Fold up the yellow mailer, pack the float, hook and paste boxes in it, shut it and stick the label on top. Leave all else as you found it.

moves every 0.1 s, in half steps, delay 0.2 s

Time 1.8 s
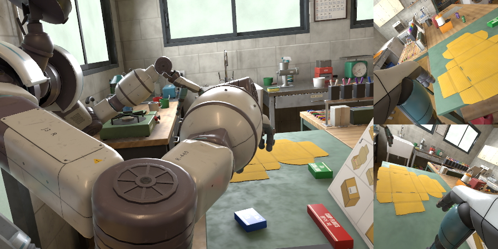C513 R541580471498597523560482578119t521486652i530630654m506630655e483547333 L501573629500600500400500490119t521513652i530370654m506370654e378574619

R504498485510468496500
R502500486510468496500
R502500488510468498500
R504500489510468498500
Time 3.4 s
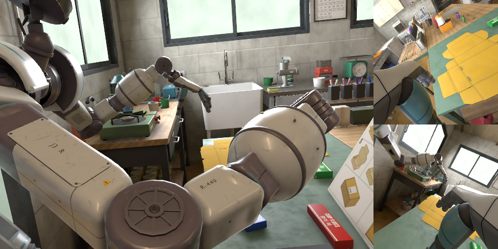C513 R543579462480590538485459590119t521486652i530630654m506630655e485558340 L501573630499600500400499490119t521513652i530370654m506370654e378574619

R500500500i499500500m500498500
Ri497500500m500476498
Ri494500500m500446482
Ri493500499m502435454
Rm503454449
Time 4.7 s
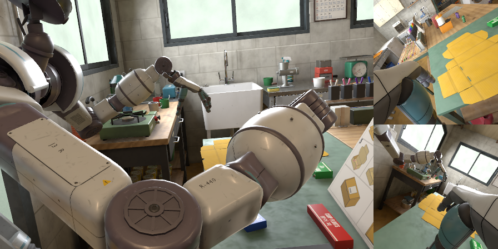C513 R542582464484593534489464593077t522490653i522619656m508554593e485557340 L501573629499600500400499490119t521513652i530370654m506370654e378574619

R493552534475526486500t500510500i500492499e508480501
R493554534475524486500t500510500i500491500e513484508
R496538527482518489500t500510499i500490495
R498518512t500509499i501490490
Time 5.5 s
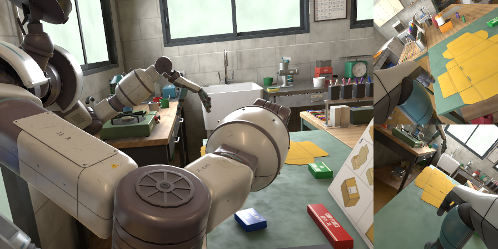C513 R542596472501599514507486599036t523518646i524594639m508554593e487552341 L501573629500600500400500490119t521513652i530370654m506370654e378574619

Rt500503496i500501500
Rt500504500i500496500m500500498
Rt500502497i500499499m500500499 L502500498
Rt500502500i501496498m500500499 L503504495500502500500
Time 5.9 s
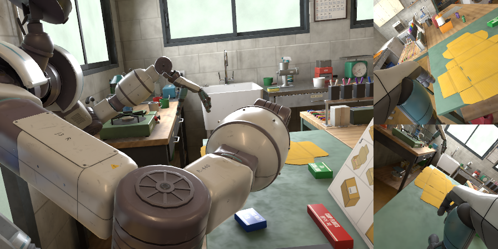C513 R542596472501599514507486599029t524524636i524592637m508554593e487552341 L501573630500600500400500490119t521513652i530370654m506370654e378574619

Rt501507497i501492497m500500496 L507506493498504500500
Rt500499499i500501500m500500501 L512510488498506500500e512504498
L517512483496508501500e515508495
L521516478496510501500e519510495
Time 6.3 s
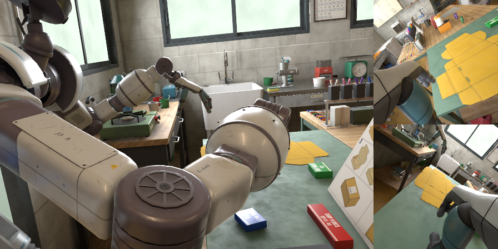C513 R542596472501599514507486599021t524529634i525586634m508554590e487552341 L502574628499600499400499492119t521513652i530370654m506370654e378574619

L524518474496512501500e522510496
Ri500501500 L529522467494514501500e526510496
L533522464494516501500e529510493
L536522460494516499500e531512493
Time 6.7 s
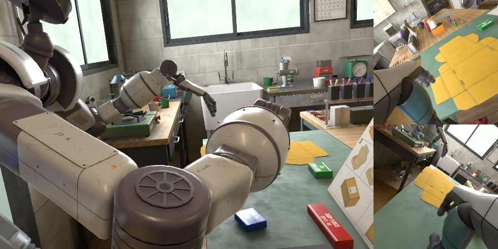C513 R542596472501599514507486599028t524525634i525591635m508554593e487553341 L508578622498600496400498502119t521513652i530370654m506370654e384576618

L539524455494518499500e533512492
L540526449494520499500e539512492
L543522444494522499500
L547524440492524499500
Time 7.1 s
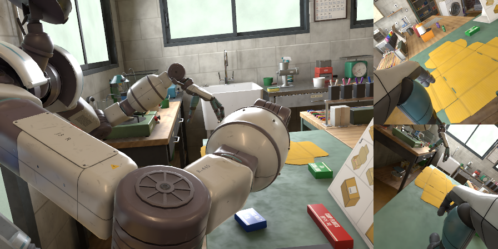C513 R542596472501599514507486599028t524525634i525592635m508554593e487552341 L516583612497600492401498516119t521513652i530370654m506370654e391578616

L548522435491526497500
L549522431493526497500e549504490
L551518427493526497500e551498492
L550514425493526497500e555498491
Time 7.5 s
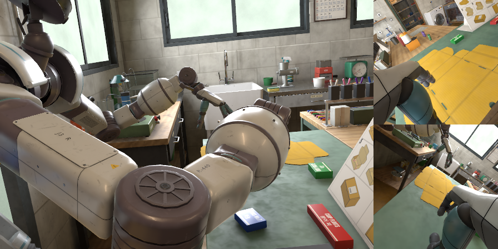C513 R542596472501599514507486599028t524525634i525592635m508554593e487552341 L526588598496599488406500534119t521513652i530370654m506370654e402579614

L550516423493528497500e559498486
L550512421495528497500e561494486
L549508419495528495500e561490488
L547508417495530495500e561490488
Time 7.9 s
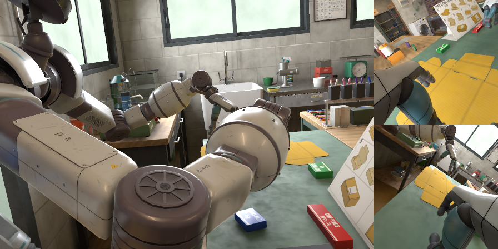C513 R542596472501599514507486599028t524525634i525592635m508554593e487552341 L535591584494599485414503550119t521513652i530370654m506370654e411579612

L545506420497528494500e562486486
L544502422497528494500e562480486
L542500422497528494500e561476486
L540498424499526496500e561474486
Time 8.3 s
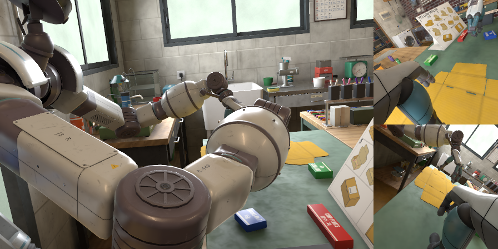C513 R542596472501599514507486599028t524525634i525592635m508554593e487552341 L545593567494599484427506568119t521513652i530370654m506370654e425576610

L537498429499526496500e559472486
L533498432499526494500e555470487
L532496438501524494500e553468487
L531492442503522493500e551464488
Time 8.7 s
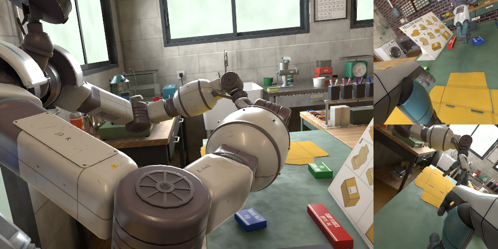C513 R542596472501599514507486599028t524525634i525592635m508554593e487552341 L554592549494599485444509583119t521513652i530370654m506370654e441569606

L528492447503520495500e548464486
L526492451503520495500e546462486
L523494458503520495500e542462487
L522492464503518495500e539460490
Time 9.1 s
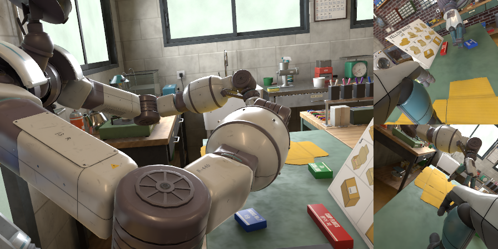C513 R542596472501599514507486599028t524525634i525592635m508554593e487552341 L561591537495599489459508591119t521513652i530370654m506370654e452561603

L521492468503516495500e535460490
L519494470503514495500e533464489
L518492475503512495500e529462491
L517492481504512497500e527466490
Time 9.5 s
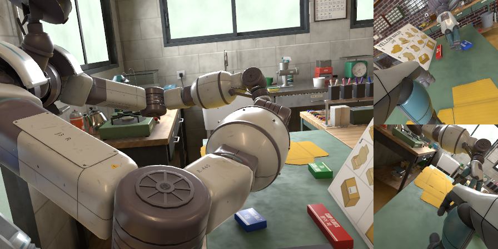C513 R542596472501599514507486599028t524525634i525592635m508554593e487552341 L565590530497600492471507595119t521513652i530370654m506370654e460553600

L516492485506510497500e523470490
L514494488504508497500e519472493
L513494490504508497500e513472496
L509494492504506497500e513476496
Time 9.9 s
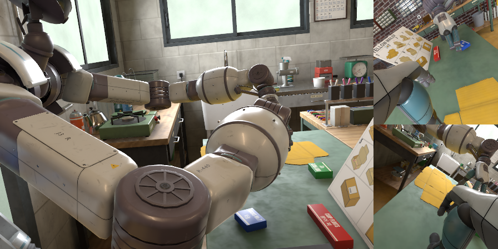C513 R542596472501599514507486599028t524525634i525592635m508554593e487552341 L568589527498600495478504597119t521513652i530370654m506370654e465547599

L509494494504506497500e511482494
L508496497502504498500e508484497
L506498497502502498500e506486499
L504496499502502498500
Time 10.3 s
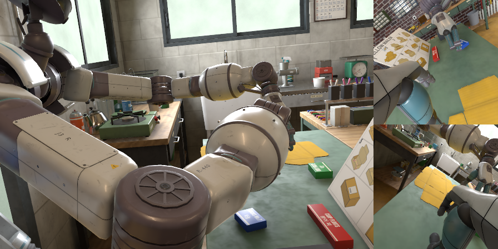C513 R542596472501599514507486599028t524525634i525592635m508554593e487552341 L571588526500600498483502598119t521513652i530370654m506370654e468541597

hold
hold
hold
hold
B499502501
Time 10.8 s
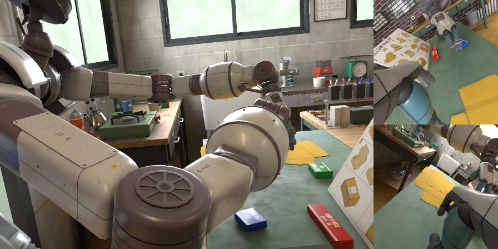C513 R542596472501599514507486599028t524525634i525592635m508554593e487552341 L571587526501600498484502599119t521513652i530370654m506370654e469540597

B498507502
B495513504
B493519506
B491525508
B490529509
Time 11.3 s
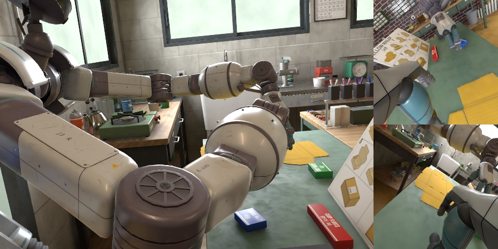C513 R540596476500599515507485599028t524525634i525592635m508554593e486553347 L569587530500600499483501598119t521513652i530370654m506370654e465540603

B489532510
B488534511
B487536512
B487536512
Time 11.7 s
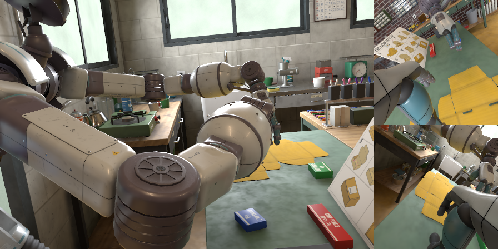C513 R535596491500599514504486599028t524525634i525592635m508554593e484552358 L562587546501600498480502598119t521513652i530370654m506370654e458540614

B487536511
B488534511
B489531510
B490527509
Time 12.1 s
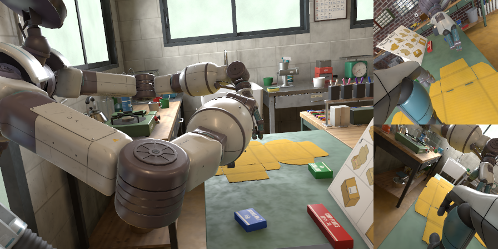C513 R525596514500599514500486599028t524525634i525592635m508554593e480552382 L551587570501600498477502597119t521513652i530370654m506370654e442540636

B492523507
B494518506
B496512504
B498506502
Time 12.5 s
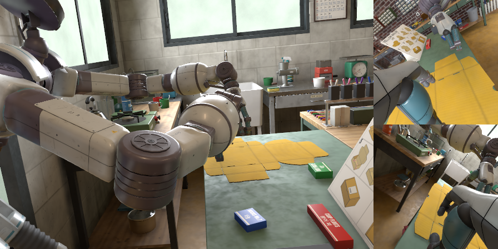C513 R519596528499599514498486599028t524525634i525592635m508554593e477552394 L543587585501600498474502597119t521513652i530370654m506370654e433540647

hold
hold
hold
hold
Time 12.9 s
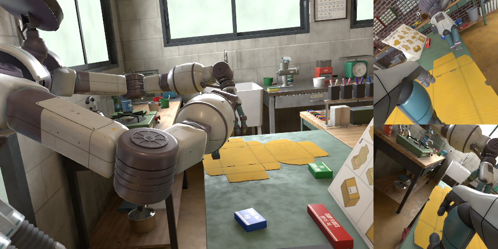C513 R517596531499599514497486599028t524525634i525592635m508554593e477552396 L541587588501600498474502596119t521513652i530370654m506370654e432540649

hold
R498516500 L498520500t500498501i500502501m500502500
R497532496 L499542496t500495501i500505501m500506500
R499540494 L499554494t500492501i500508501m500509500
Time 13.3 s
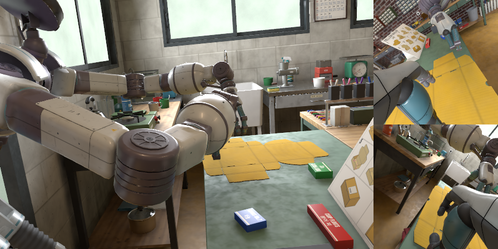C513 R518596531499599514497486599028t524525634i525592635m508554593e476553396 L541587588501600498474502596119t521513652i530371654m506370654e432541649

R499538496 L501550496t500491501i500509500m500510500
R498536498 L499552496t500490500i500509500m500510500
R496536499 L497550496t500490500i500510500m500510500e497516496
R497538496500502498500 L497550496t500489500i500510500m500510500
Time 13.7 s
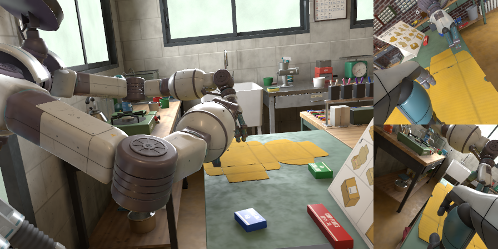C513 R517605530499599514497486599028t524525634i525592635m508554593e475557395 L541598587501600498474502596102t522503653i530382655m506381654e432546647

R499536496 L500546498t500490500i500510500m500511500
R497522496 L498532498t500499500i500499500m500501500
Lt500493500i500504500m500502500
R500500500 L500498500t500501500i500501500m500502500
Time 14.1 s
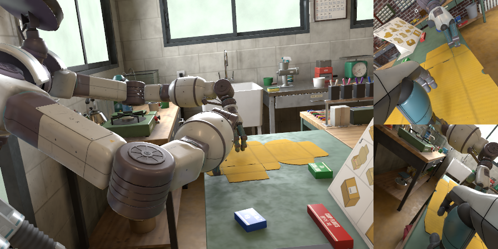C513 R517611530500599514498486599028t524525634i525592635m508554593e473559395 L541607586501600498474502596078t522491653i530393655m506393654e431549646

Lt500497500i500504500m500505500
Lt500501500i500500499m500501500
Lt500489500i500507500m500502500
Lt499500500i500501500
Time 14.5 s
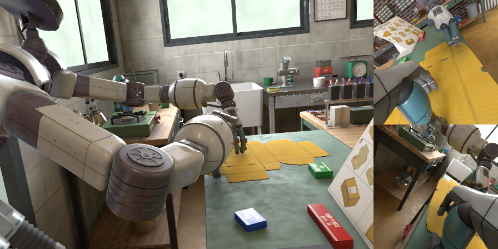C513 R516612530500599514498486599028t524525634i525592635m508554593e473560395 L540609586501600498474502596074t522489654i530395655m506396654e431550646

R502500498 L500500498t500499500i500502500m500503500
Lm500502500
Lm500501500
hold
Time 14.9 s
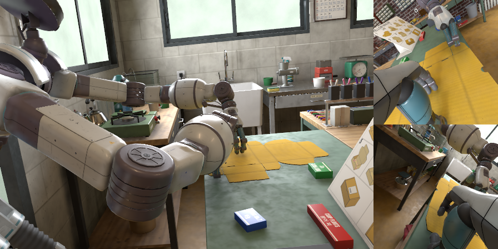C513 R517612530500599514498486599028t524525634i525592635m508554593e473560395 L540609586501600498474502596068t521486654i530398655m506398655e431550646

hold
L500502502
L500508500
L500514500
L500518500
L500522500t500499500
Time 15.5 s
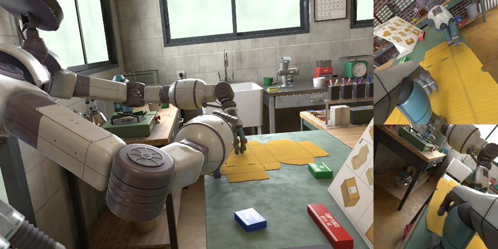C513 R517612529500599514498486599028t524525634i525592635m508554593e473560395 L541609586501600498474502596067t521486654i530399654m506399655e431550646

L500528502
L500534502t500498500
L500538502
L500544502
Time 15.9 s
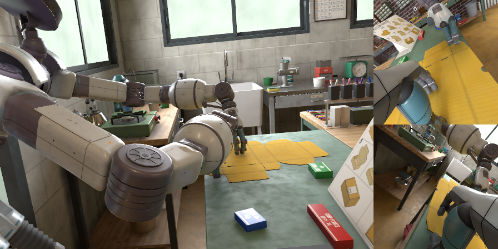C513 R516612529500599514498486599028t524525634i525592635m508554593e473560395 L541609586501600500473500596068t521487653i530399654m506399654e432550645

R505502503 L500546502t500497500
L501548504
L501550504t500496500
Li500500501
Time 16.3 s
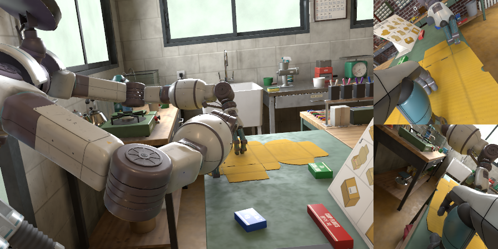C513 R516612529500599514498486599028t524525634i525592635m508554593e473560395 L541610586501600500473500596068t521487653i530399654m506399654e432551645

Lt500495500
Lt500495501
hold
Lt500494501
R507506503 L500552502
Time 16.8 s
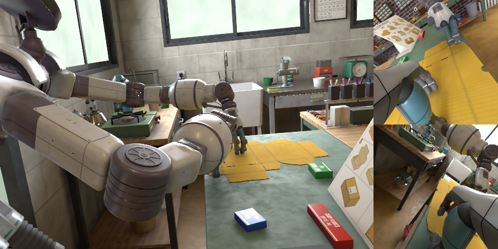C513 R516612529500599514498486599028t524525634i525592635m508554593e473560395 L541610586501600499473501596068t521487653i530399655m506399654e432551645

R507510503
R505514503 Li500499500
R504514501e502496500 Lt500493500
R504514501
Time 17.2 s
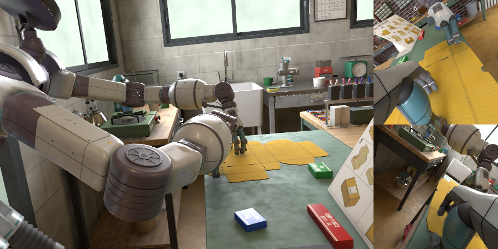C513 R516612529500599514498486599028t524525634i525592635m508554593e473560395 L541609586501600500473500596068t521487653i530399655m506399654e432551645

R506514501
R505514503 Li500500501
R505514503
R507506503 Lt500493501
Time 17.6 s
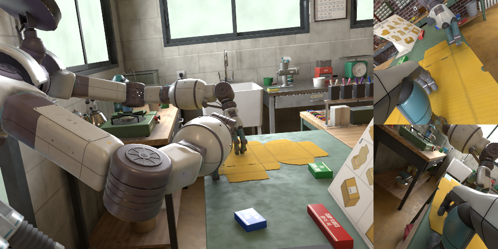C513 R515614529500599514498486599028t524525634i525592635m508554593e473560395 L541610586501600500473500596068t521486653i530398654m506398654e432551645

Rt501500500 Lt500492501
hold
hold
hold
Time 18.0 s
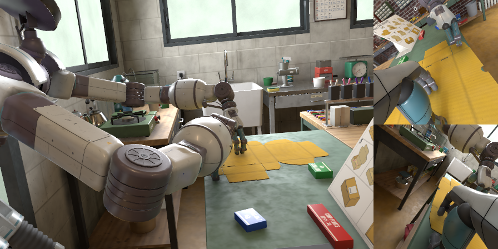C513 R515615529500599514498486599028t524525633i525592635m508554593e473560395 L541609586501600500473500596067t521486654i530399655m506399654e432551645

Lt500492500
hold
R503504506 Lt500492499
R499504508t500499501
R502506510
R506506509 Li500501500
R506506511
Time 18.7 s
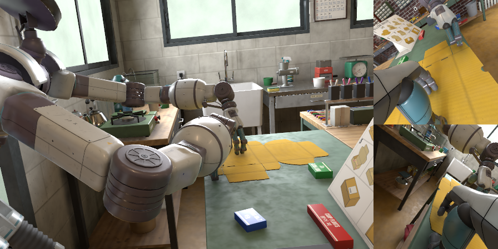C513 R515614530500599514498486599028t524525633i525592635m508554593e473560395 L541609586501600500473501596067t521486653i530398655m506399654e432551645

R506506511t500501500
R506506511 Lt499491500i500501500
R506506511t500501499
R506506511
